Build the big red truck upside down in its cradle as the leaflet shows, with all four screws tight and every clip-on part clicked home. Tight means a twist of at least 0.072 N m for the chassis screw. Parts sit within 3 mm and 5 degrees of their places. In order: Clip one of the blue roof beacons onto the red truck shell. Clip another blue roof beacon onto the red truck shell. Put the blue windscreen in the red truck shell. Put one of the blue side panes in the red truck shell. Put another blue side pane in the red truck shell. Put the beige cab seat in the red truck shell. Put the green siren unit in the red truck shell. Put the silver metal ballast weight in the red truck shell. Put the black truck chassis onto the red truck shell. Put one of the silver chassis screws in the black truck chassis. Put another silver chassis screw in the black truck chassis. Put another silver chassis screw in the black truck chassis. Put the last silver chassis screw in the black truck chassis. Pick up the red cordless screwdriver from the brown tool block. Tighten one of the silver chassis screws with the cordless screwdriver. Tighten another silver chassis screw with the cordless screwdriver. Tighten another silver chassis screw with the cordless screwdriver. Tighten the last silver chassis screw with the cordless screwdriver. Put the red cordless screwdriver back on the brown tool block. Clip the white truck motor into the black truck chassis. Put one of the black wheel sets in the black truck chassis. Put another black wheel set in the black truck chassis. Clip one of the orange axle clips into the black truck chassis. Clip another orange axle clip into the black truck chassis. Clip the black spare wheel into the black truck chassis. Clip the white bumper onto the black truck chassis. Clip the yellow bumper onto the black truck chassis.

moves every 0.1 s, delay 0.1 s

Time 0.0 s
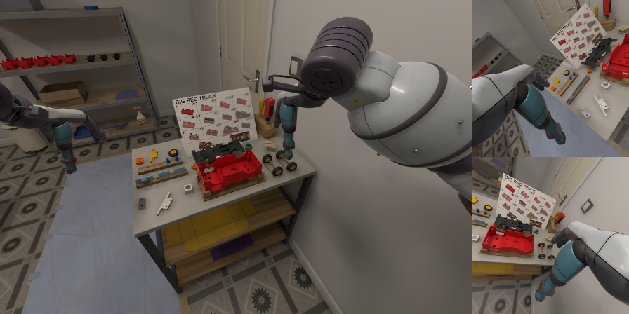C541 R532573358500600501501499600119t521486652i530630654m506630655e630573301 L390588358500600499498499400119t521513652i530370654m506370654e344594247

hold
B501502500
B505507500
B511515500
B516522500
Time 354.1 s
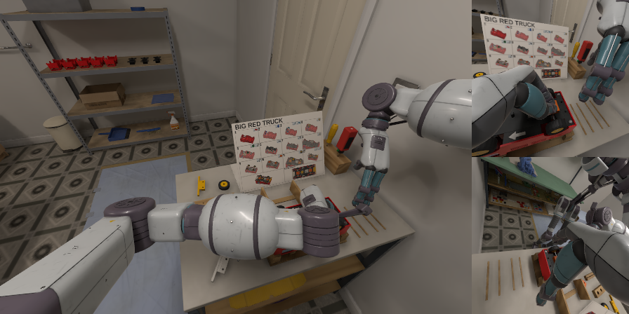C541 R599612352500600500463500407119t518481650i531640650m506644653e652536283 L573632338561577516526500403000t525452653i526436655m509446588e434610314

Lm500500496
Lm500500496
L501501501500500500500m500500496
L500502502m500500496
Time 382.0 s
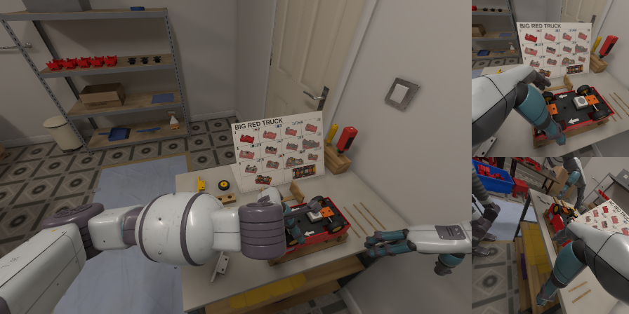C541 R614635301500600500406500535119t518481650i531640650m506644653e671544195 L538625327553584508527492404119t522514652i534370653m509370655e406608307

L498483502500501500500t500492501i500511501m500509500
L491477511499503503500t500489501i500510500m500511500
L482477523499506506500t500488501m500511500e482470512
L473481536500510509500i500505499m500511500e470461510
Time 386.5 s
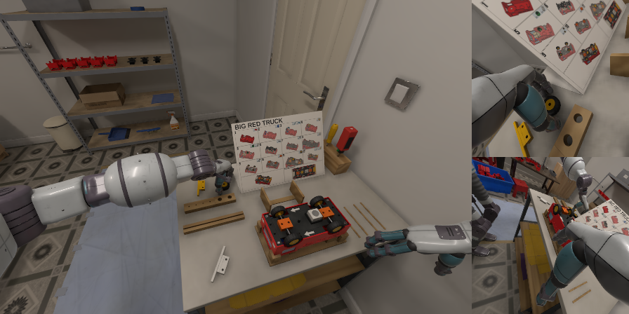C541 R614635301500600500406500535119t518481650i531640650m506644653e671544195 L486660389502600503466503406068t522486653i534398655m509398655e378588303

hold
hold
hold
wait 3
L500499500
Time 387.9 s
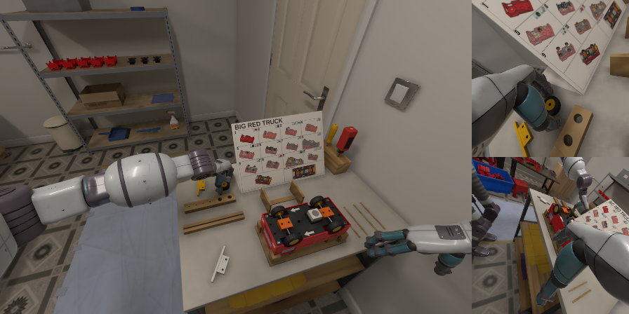C541 R614635301500600500406500535119t518481650i531640650m506644653e671544195 L486660389502600503466503406060t522483653i533402655m509402655e378587303

Lt500496500i500505500m500505500
Lt500496500i500505500m500505500
Lt500497500i500505500m500505500
Lt500496500i500506500m500505500
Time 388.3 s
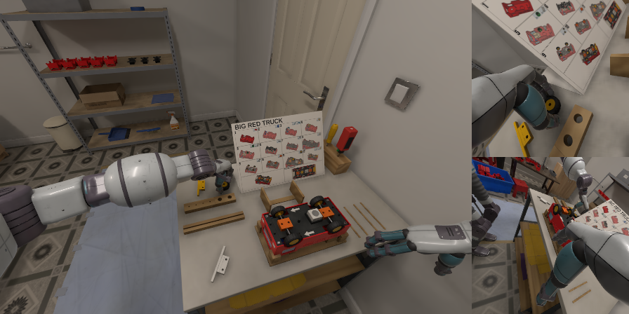C541 R614635301500600500406500535119t518481650i531640650m506643653e671544195 L486660389502600503466503406050t522478653i533407655m509408655e378587303

Li500505500m500505500
Lt500501500i500506500m500502500
Li500506500m500500499
Lt500493499i500503499m500503498
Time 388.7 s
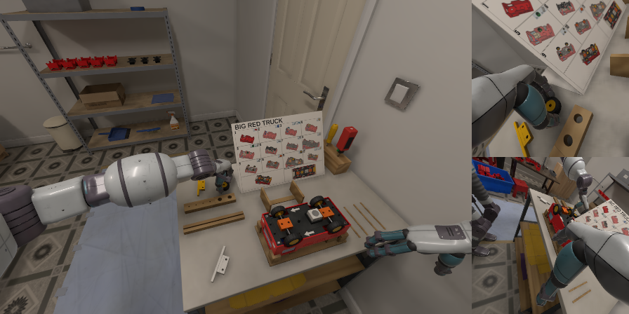C541 R614635301500600500406500535119t518481650i531640650m506644653e671544195 L486660389502600503466503406046t522479653i534413655m509411655e378587303

Lt501484498i499504499m500507498
Lt501478496i499506498m500509498
Li499508498
Li499509498m500510498
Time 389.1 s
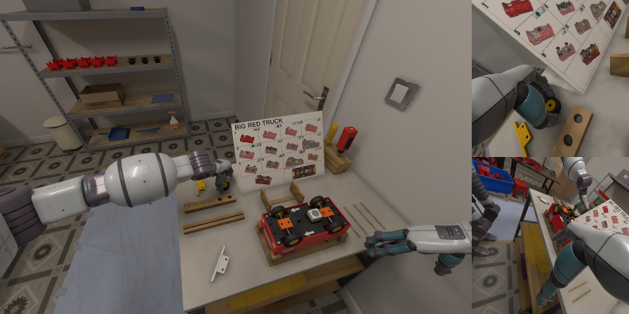C541 R614635301500600500406500535119t518481650i531640650m506644653e671544195 L486660389502600503466503406043t522475653i534413655m509411654e378587303

Li499510498m500511497
hold
hold
L500491500
L500481500
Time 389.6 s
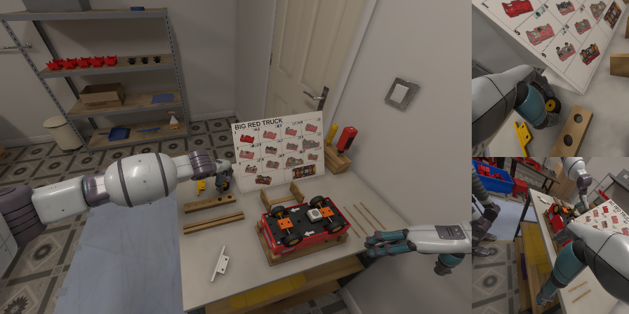C541 R614635301500600500406500535119t518481650i531640650m506643653e671544195 L486659389502600503466503406043t522476653i534413655m509412654e378587303

L500470500
L500466499
L500463500e495481505
L500462500e496480506
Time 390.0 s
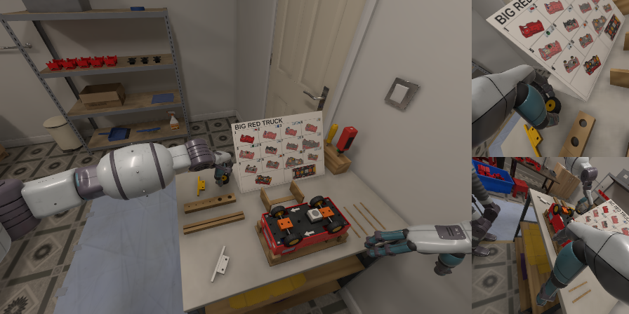C541 R614635301500600500406500535119t518481650i531640650m506644653e671544195 L486645389502600503467504406043t522476653i534413655m509412654e376581304

L500462500e497481505
L501463499e498483505
L503463498e499483506
L507465494499499500500t502481497i499509498e501486507
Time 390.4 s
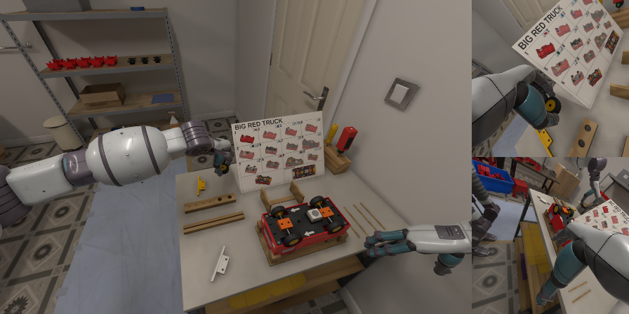C541 R614635301500600500406500535119t518481650i531640650m506643653e671544195 L487630389502600503466504406043t522476653i534413655m509412654e375574306

L519470483500497500500e508491510
L533476471500496501500e517497514
L545484462500495501500e527502519
L550488458499494501500e534505521
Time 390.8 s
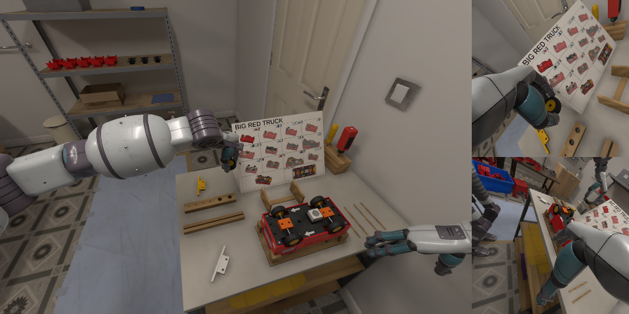C541 R614635301500600500406500535119t518481650i531640650m506644653e671544195 L499619378502600503472504404043t522476653i534413655m509412654e381572311

L552493455499494501500e541508523
L552495455500494501500e546508523
L552499455500495501500e551510522
L553499455500495501500e556511521
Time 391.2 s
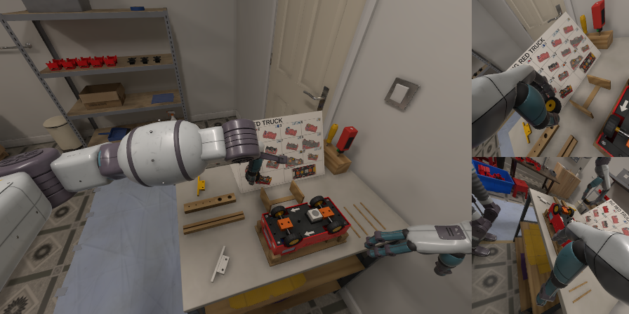C541 R614635301500600500406500535119t518481650i531640650m506644653e671544195 L520616360501600503480504402043t522476653i534413655m509412654e399576320

L553503454499494501500e560513519
L552505456499494501500e563514515
L547508459500495501500e560514510
L541511464500496500500e554514506
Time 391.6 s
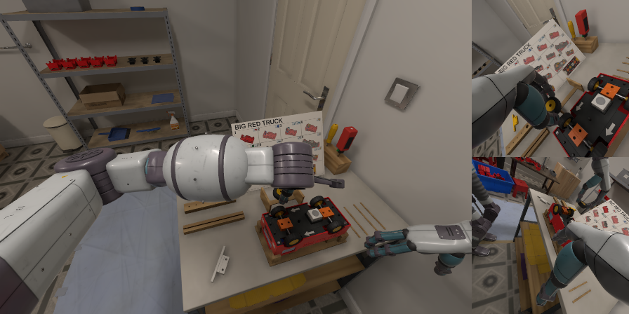C541 R614635301500600500406500535119t518481650i531640650m506644653e671544195 L541618342500600503488503401043t522476653i534413655m509412654e423581327

L531513473500497500500e541513502
L521513481499497500500e529511499
L512512490
L506513495
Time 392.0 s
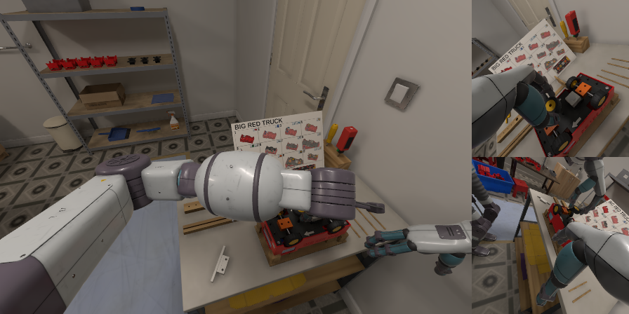C541 R614635301500600500406500535119t518481650i531640650m506644653e671544195 L551623333500600503492503400043t522476653i534413655m509412654e436586327

L502511498
L500508499
L500506500
L500504501
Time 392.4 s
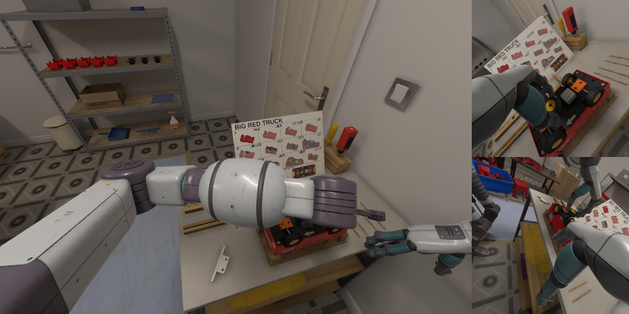C541 R614635301500600500406500535119t518481650i531640650m506644653e671544195 L552627332500600502492502400043t522476653i534413655m509412654e437588326

hold
L499501500
hold
hold
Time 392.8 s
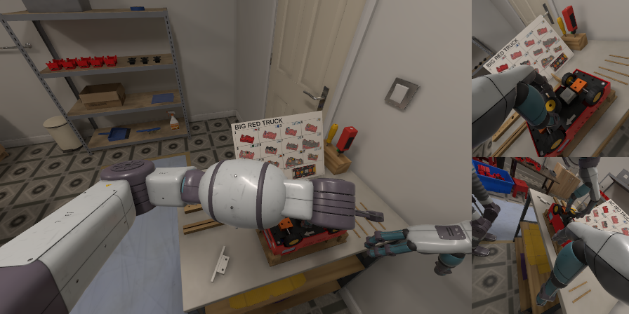C541 R614635301500600500406500535119t518481650i531640650m506644653e671544195 L552628332500600502492502400043t522476653i534413655m509412654e436589326

hold
L500502500501500502500
L500505500502500504500
L500506500
L500505500
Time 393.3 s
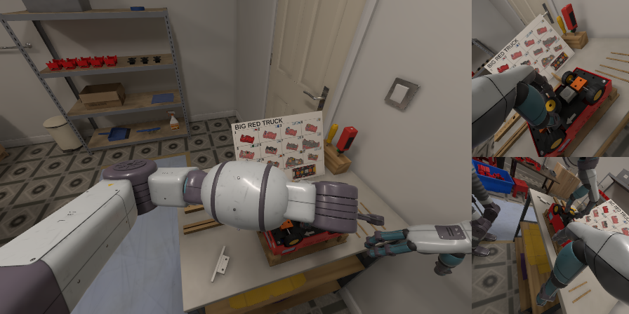C541 R614635301500600500406500535119t518481650i531640650m506644653e671544195 L551629332497600504492504400043t522476653i534413655m509412654e438588326

hold
hold
hold
hold
L500501500
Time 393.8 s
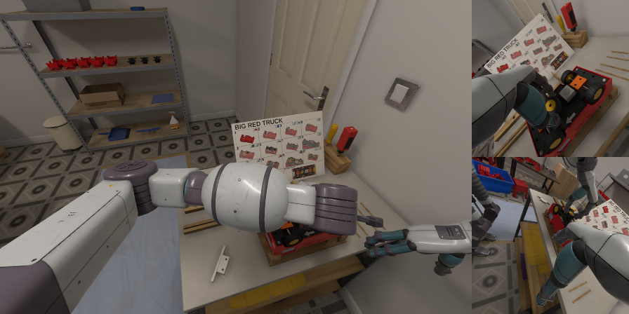C541 R614635301500600500406500535119t518481650i531640650m506644653e671544195 L551630332497600504492504400043t522476653i534413655m509412654e438589326

L500503500
L500505500
L500505500
L500505500
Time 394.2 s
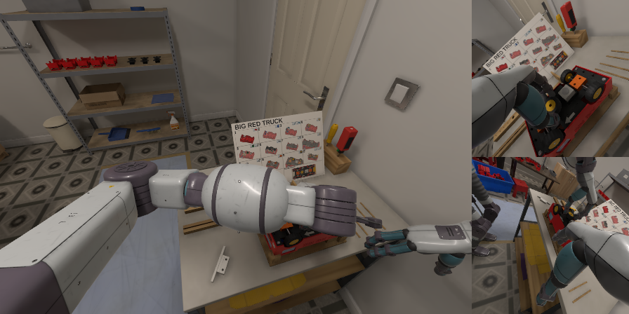C541 R614635301500600500406500535119t518481650i531640650m506644653e671544195 L551631332497600504492504400043t522476653i534413654m509412654e438590326

L500500500
hold
hold
hold
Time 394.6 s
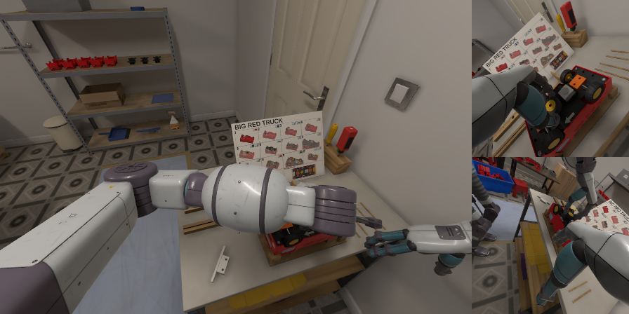C541 R614635301500600500406500535119t518481650i531640650m506644653e671544195 L551631332497600504492504400043t522476653i534414654m509412654e438590325

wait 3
L500502500
L500504500
L500505500
hold
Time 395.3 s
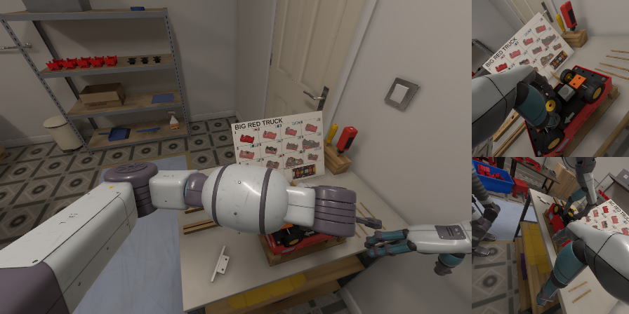C541 R614635301500600500406500535119t518481650i531640650m506644653e671544195 L551632332497600504492504400043t522476653i534413654m509412654e438590325

L499502500
L499503500
L500504500
L500504501
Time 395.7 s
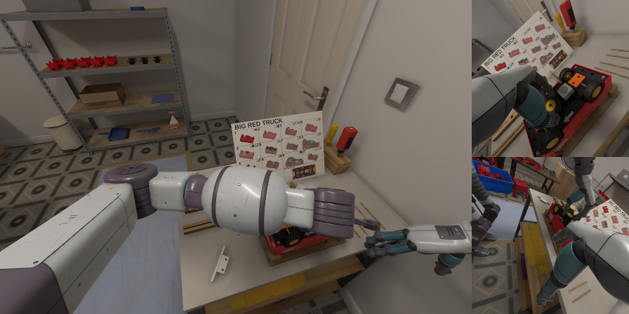C541 R614635301500600500406500535119t518481650i531640650m506644653e671544195 L551634332497600504492504400043t523476653i534413654m509412654e437591325

L500503501
hold
hold
hold
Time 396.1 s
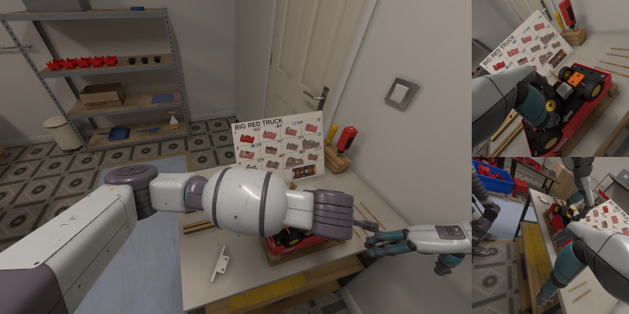C541 R614635301500600500406500535119t518481650i531640650m506643653e671544195 L551635332497600504492504400043t522476653i534414654m509412654e437591325

L499501500
L499504500
L500506500
L500508500
L500509500
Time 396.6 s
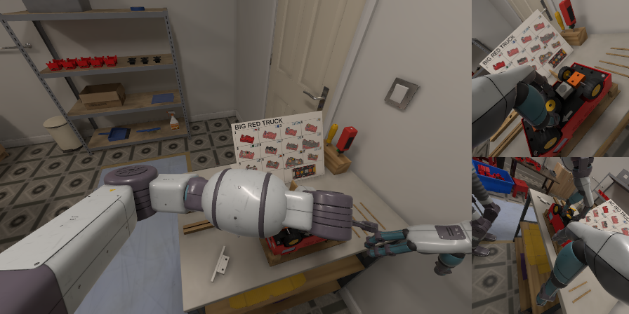C541 R614635301500600500406500535119t518481650i531640650m506644653e671544195 L551635333497600504492504400043t522476653i534414654m509412654e437592325

L500509500t502480497i499507499
L500510500
Lt500481496i499509498m499509498
hold
hold
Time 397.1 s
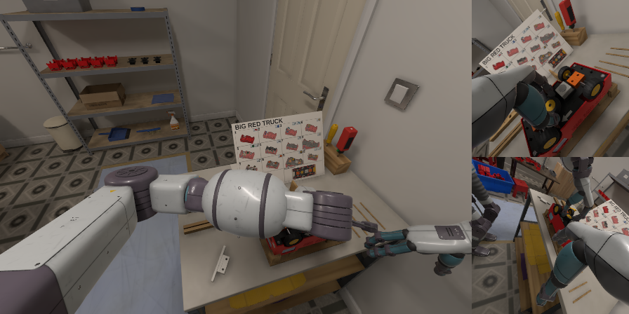C541 R614635301500600500406500535119t518481650i531640650m506644653e671544196 L552635333497600504492504400042t522476653i534414654m509412654e438592325

L499509501
L500500501500500500500
hold
hold
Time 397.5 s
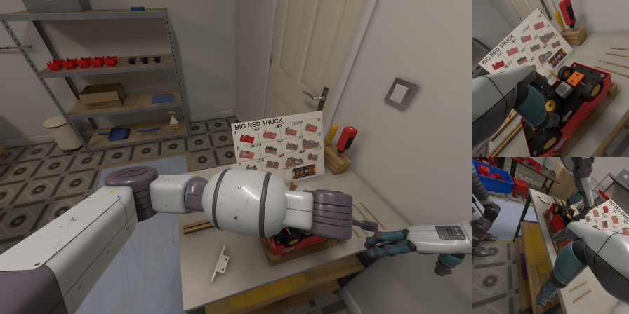C541 R614635301500600500406500535119t518481650i531640650m506644653e671544195 L551635332497600504492503400043t522476653i534414654m509412654e437592324

hold
hold
L500500500
hold
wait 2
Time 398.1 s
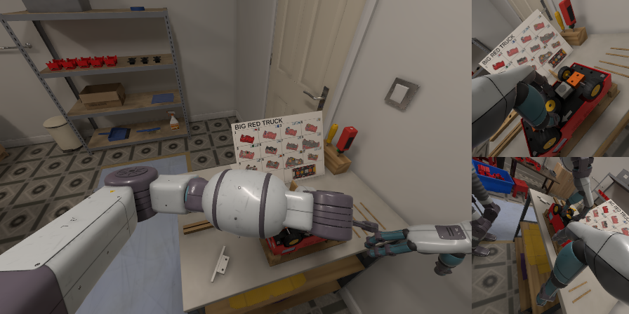C541 R614635301500600500406500535119t518481650i531640650m506644653e671544195 L551635332497600504492504400043t522476653i534414654m509412654e437592324

Lt501488498i499505499m500506498
Lt500498500i500501500m500501500
Lt500501500i500499500m500499500
hold
Lt500501500i500499500m500499500
Li500499500m500499500
Lt500504500i500496500m500496500
Lt500504500m500496500
Li500497500
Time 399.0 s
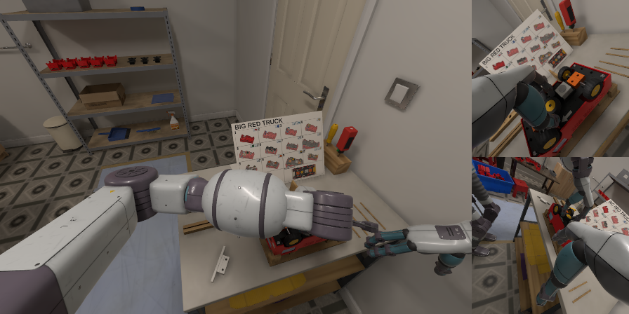C541 R614635301500600500406500535119t518481650i531640650m506644653e671544195 L551635332497600504492504400052t522481653i534409655m509407655e437592324

Lt499500500i500496500m500497500
Lt500498500
Lt500497500
Lt500498500
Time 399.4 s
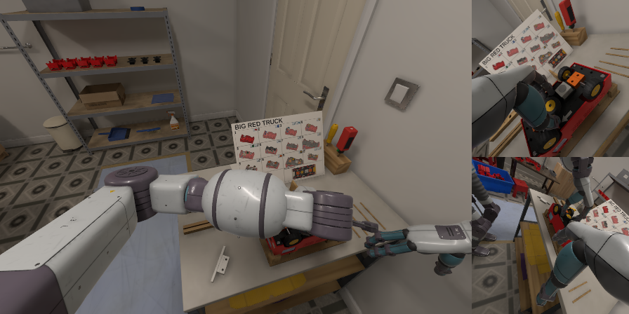C541 R614635301500600500406500535119t518481650i531640650m506644653e671544195 L551635332497600504492504400054t522480653i534405655m509405655e437592324

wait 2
L500493500500500501500
L499486500
L499478500
L500476499
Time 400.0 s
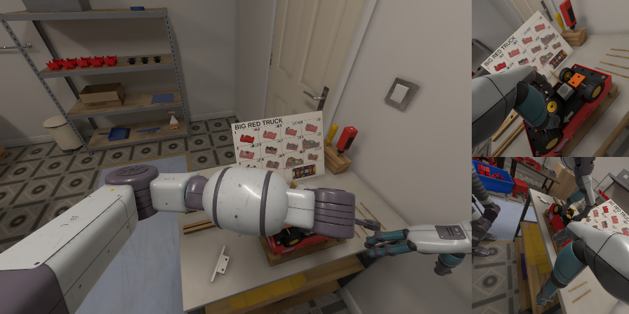C541 R614635301500600500406500535119t518481650i531640650m506644653e671544195 L551631332496600504492504400054t522480653i534405655m509405655e438591325

L500483500e503491504
L500494500e502495503
Le501498501
hold
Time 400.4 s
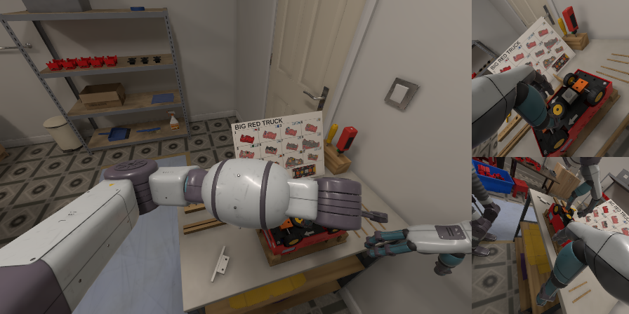C541 R614635301500600500406500535119t518481650i531640650m506644653e671544195 L551625332496600504492504400054t522480653i534405655m509405655e439588326

hold
Lt499503501i498495501m500506498
Lt499514502i495483502m498524484
Lt500523501i493477501m498534465
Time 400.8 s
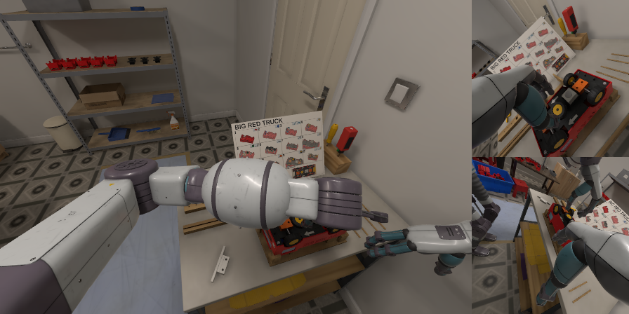C541 R614635301500600500406500535119t518481650i531640650m506643653e671544195 L551626332496600504492504400056t521481654i533402655m509408653e439588326

Lt501526499i493473498m500533449
Lt501522497i493482497m501517457
Li497489497m501506479
Li496497498m501501490
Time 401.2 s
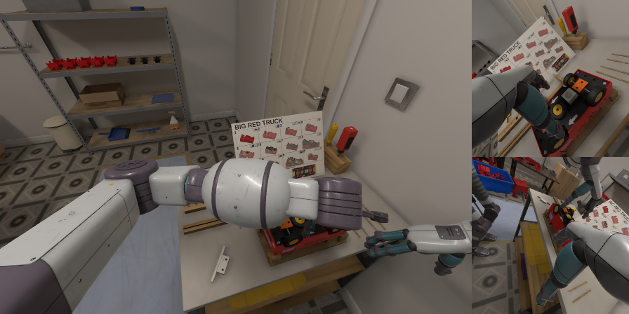C541 R614635301500600500406500535119t518481650i531640650m506643653e671544195 L551626332496600504492504400082t522511653i524372654m508445599e439588326

hold
L500499500t500499500i498501500m500500496
L498492499500504500500t500495501i499503500
L494486498500509500500t500492501i500505500m500500499
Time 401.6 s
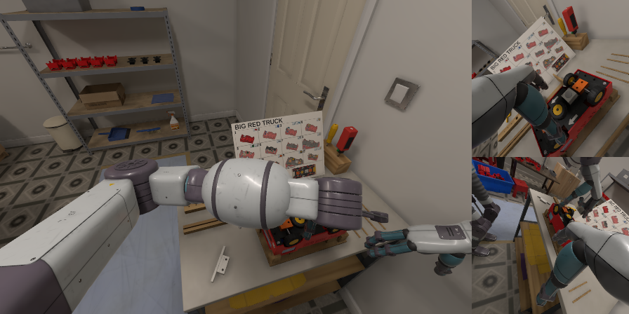C541 R614635301500600500406500535119t518481650i531640650m506644653e671544195 L551625332496600504492504400081t522513652i522376655m508445594e438587327

L487485495500519499500t500490501i500507500
L481490493500528499500t500490501i500506499e449482499
L477495492499533500500t499489500e441481496
L477498492499534500500t499489500i499505499e440483491
